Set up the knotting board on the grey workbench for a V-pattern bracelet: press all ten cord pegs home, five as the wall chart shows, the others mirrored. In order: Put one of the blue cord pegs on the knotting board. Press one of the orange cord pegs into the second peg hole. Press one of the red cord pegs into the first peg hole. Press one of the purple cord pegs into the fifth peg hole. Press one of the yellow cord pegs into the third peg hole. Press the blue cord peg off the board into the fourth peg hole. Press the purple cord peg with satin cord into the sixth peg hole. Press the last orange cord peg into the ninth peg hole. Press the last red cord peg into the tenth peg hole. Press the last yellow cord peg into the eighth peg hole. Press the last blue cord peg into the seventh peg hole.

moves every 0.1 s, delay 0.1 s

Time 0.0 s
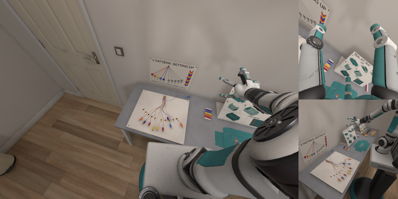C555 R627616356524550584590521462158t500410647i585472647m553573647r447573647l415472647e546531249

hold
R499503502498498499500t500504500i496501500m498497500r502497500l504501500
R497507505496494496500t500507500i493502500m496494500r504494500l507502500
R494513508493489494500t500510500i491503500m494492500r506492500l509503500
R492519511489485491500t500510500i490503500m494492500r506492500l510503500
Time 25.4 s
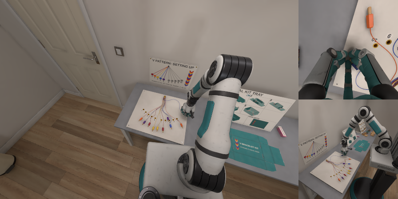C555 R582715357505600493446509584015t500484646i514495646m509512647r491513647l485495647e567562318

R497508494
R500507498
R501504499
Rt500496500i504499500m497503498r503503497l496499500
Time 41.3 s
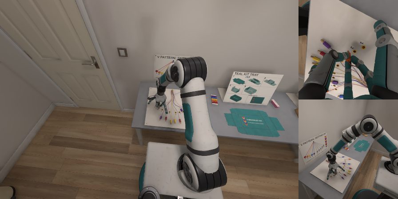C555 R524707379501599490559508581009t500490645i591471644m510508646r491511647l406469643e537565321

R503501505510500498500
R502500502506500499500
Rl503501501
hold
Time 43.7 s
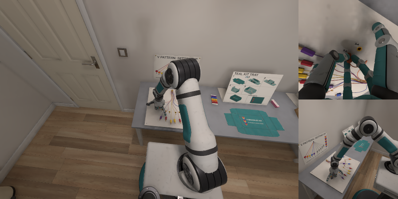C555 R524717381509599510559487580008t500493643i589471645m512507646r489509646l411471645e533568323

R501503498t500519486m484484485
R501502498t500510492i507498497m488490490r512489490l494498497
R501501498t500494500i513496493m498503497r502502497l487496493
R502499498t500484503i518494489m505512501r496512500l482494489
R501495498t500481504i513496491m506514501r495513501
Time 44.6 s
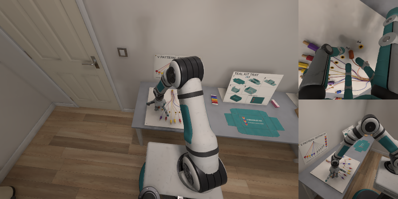C555 R526712377508599507554490583040t500473647i611464631m517523647r484523647l388463630e535564320

R517490471493488502500
R518495468493488503500i502499498
R518498467493488504500
R519502467493487505500
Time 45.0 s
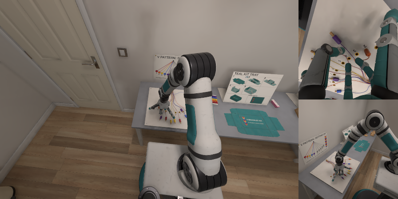C555 R533710364503600497538501592039t500473647i609464632m516522646r484522647l387463629e540558316

R518504468494488505500i504499496
R514504476496491504500
R509504485497493503500
R504502493
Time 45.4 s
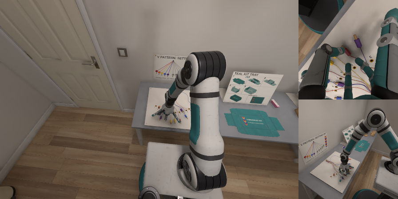C555 R539712354498600491524510597039t500473647i610464632m516522646r484522647l387463629e545557316

R502500497
hold
hold
R501507499
R501513499
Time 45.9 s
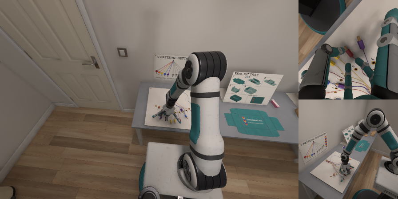C555 R539712353497599490523510597039t500473647i610464632m516522646r484522647l387463629e545558317

R501514499
R501512500
R501508499
R501505499t500502500i503499497m499499500r501498500
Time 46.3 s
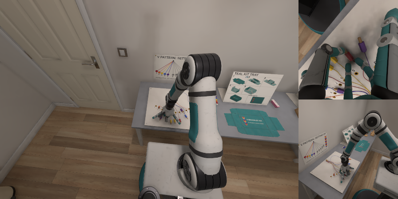C555 R539718353498599490523510597039t500473647i610464632m516522646r484522647l387463629e545562320

R501502498t500505500m497496500r503496500
R500500497r503496500
R500500497t500505500m497496500r503496500
R500500497t500505500m497496500r503496500
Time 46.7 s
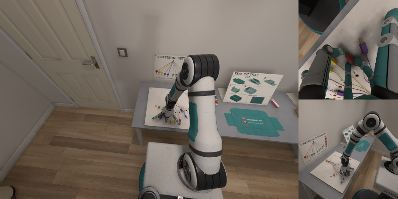C555 R539719352498599490523510597031t500476647i610464632m514519647r486519647l387463629e545562321

R500499497t500502499i502499498m499498499r501498499
Rt500504498i499500500m498498498r502498498l503501503
R501499501i497501502l505502505
R502499505t500504499i497501503m498497499r502497499l506502506
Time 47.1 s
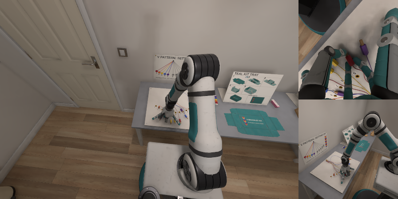C555 R539719352498599490523510597024t500480646i609464633m512517646r488516646l388463630e545562320

R504499509t500503499i498501501l506502505
R504499511499500500500i502500499
R503496508493500501500t500499500i504499497m499500500r501500500l499500499
R502493504488500503500t500497501i506498495m501502501r499503501l496499497
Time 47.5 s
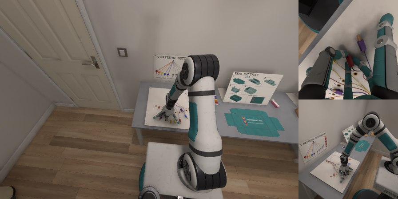C555 R540719356497599488523512597019t500483645i603467638m511514645r490514645l397466638e546564322

R501493502485500504500t500495502m502503502r497504502l489497491
R501493501484500504500i504499497r497504501
R501493501485500504500i504499497l493498494
R501494501485500504500t500501500i505498495m499499500r501498500
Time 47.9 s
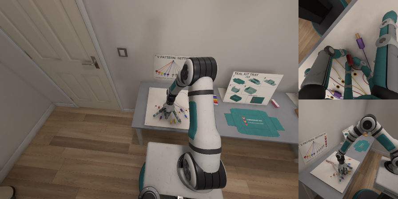C555 R540716356492594466522535591027t500479646i608465634m512517647r488517646l389464631e548570326

R502496502485500504500t500505500m497495500r504495500
R502497503486500503500t500509500r506492500
R502499503491500502500t500505500i503499497m497495500r503496500
R501501502t500505500m496495500r503495500
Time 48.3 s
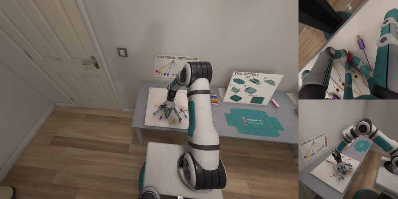C555 R540714357488584447520554582016t500484647i609464632m510513647r491513647l387464629e550578331

R501502501t500502499m498498499r501498499l501500500
R501501501t500505497i501500499m497496497r503496497l503501503
Ri498501502r503497497l506502505
Rt500505498i497501502r503497498l506502505
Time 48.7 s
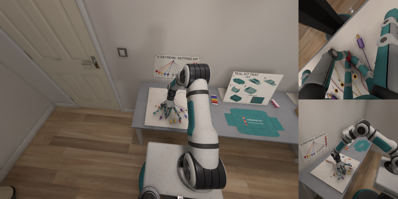C555 R540715358487583446519555581012t500486646i609465633m509511647r492511646l388464630e550580332

Rt500504499m498497499l506502505
Rm497497499l506502504
Ri496501503l505501504
Rm497497498
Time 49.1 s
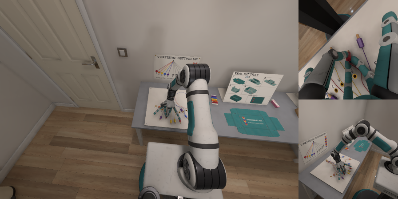C555 R541715358487584446519555581012t500487647i606466635m509511647r492511647l396466636e550580332

hold
hold
hold
R498491502502502497500t500508496m495494496r505494497l499500499
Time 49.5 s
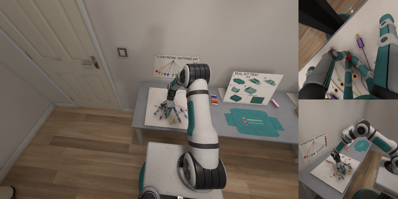C555 R541715358487584446519555581012t500487647i602467638m509511647r492511647l398467638e550580332

R494482506505503494500t500514492i498501501m492489492r508489493l500501500
R489478511509504493500t500519488i496501503m489485489r510486490l502501502
R486480516511505492500i494502504l506502504
R483484519512506491500i494502504l505501503
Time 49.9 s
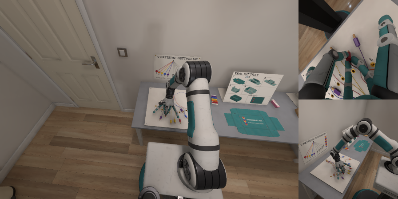C555 R537708363492589455528545585010t500488646i600467639m509511647r493510646l398467639e545571327

R482488521512507492500l502500501
R482492522513507494500i497501502l502501501
R482495523514507495500i497501501r510486490l503501502
R482498522514508496500
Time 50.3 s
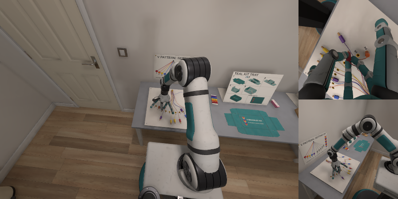C555 R529704373499596473541525588009t500488646i595469643m509511647r493510646l403469642e540566323

R482500522514508497500
R484503521514507498500t500519488i497501501m487485489r511486489
R485506519514507499500t500521485m486483486r512484487
R489507514511506500500t500523484m485482485r513482486
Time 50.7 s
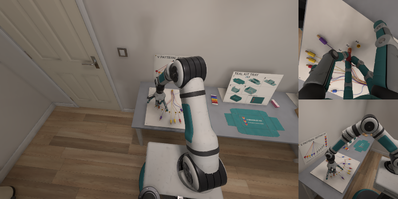C555 R522705383502600493552505585009t500488646i591470644m509511647r493510646l406469643e535566322

R494506508508504501500t500524482i498501501m484481483r514481484
R498503503t500522485m486482485r513483486
Rt500517489i498501501m488486489r510487490l501500500
R500499499501500500500
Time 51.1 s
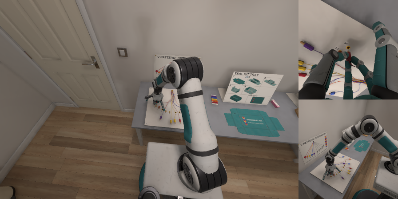C555 R519708387501600502556497583009t500488646i589471645m509511647r493510646l406469643e534567322

hold
Rl502501501
R501500499
R501505499
